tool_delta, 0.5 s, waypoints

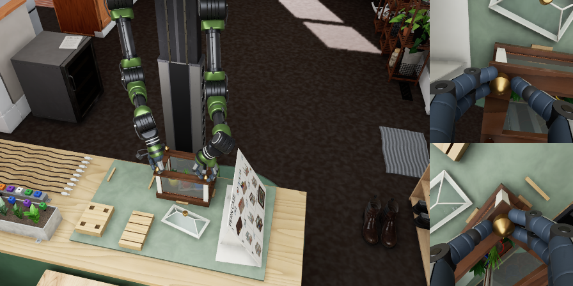R -243 1272 1161, -1 100 0, -55 -1 84, 19, tips 0 -18 145, 12 17 146, -12 19 147. L -26 1270 1113, -1 100 0, -99 -1 16, 18, tips 0 19 145, 12 -13 146, -12 -19 147. Base. Camera 2301, 1 69 72, 100 -1 0

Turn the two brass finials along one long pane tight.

R498501500500500385505t500498500i500502500m500502500 L501498501501500384507t500503500i500496500m500496500 B500500500
